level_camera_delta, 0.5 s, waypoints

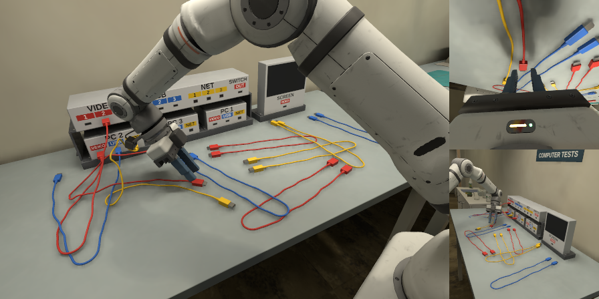R -100 373 498, 53 85 -6, 12 0 99, 28. Camera 412, -2 53 85, 100 5 0

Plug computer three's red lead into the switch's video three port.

R503521499500499500500
